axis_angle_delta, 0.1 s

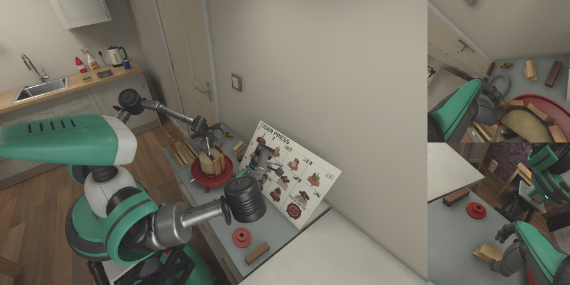R 465 -253 75, 0 -1 -100, -98 19 0, 44, tips 15 18 124, 24 76 125, 6 76 125, -10 40 66, -21 38 59. L 539 56 162, -3 1 -100, -80 -61 2, 6, tips 15 -37 124, 23 -58 125, 7 -57 126, -10 -43 56, -22 -42 51. Base. Camera 59 -579 831, 48 60 -64, 72 -69 -11

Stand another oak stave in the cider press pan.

right position: 0.0 0.0 0.0; thumb: 0.0 0.0 0.0; index: 0.0 0.0 0.0; middle: 0.0 0.0 0.0; ring: 0.0 0.0 -0.1; little: 0.0 0.0 0.0
left position: -0.1 0.0 -0.2; gripper: 0.0; thumb: 0.0 -1.7 -0.6; index: -0.1 0.7 -0.3; middle: -0.1 1.1 -0.5; ring: 0.0 0.0 0.0; little: 0.0 0.0 0.0
base: 0.0 0.0 0.0
